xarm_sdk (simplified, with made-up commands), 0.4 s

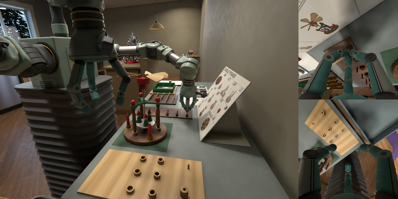R 420 -365 286, 1 -2 -100, -95 -32 -1, 67, tips 0 -42 147, 36 21 146, -37 21 147. L 614 160 60, 0 19 -98, -3 -98 -19, 3, tips 0 12 147, 7 -4 146, -7 -4 147. Base. Camera 614 -660 401, -24 91 -33, 97 24 -4
right.set_servo_cartesian([420.5, -365.2, 285.6, -179.6, -1.3, -71.6])
right.set_gripper_position(404)
right.move_thumb(0.0, -41.8, 146.7)
right.move_index(35.9, 20.9, 146.2)
right.move_middle(-36.5, 20.6, 146.8)
left.set_servo_cartesian([614.5, 160.3, 60.1, -169.0, 0.5, -1.6])
left.set_gripper_position(20)
left.move_thumb(0.0, 11.9, 146.9)
left.move_index(7.5, -4.0, 146.3)
left.move_middle(-7.4, -4.2, 146.5)
base.move(0.0, 0.0, 0.0)

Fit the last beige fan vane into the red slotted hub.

right.set_servo_cartesian([420.1, -365.3, 285.8, -179.6, -1.3, -71.6])
right.set_gripper_position(410)
right.move_thumb(0.0, -42.4, 146.7)
right.move_index(37.0, 21.7, 146.3)
right.move_middle(-36.8, 20.8, 146.9)
left.set_servo_cartesian([613.6, 161.2, 170.6, -169.0, 0.5, -1.5])
left.set_gripper_position(4)
left.move_thumb(0.0, 11.8, 146.9)
left.move_index(-5.4, -2.3, 140.0)
left.move_middle(5.6, -3.3, 140.3)
base.move(-0.1, 0.0, 0.0)
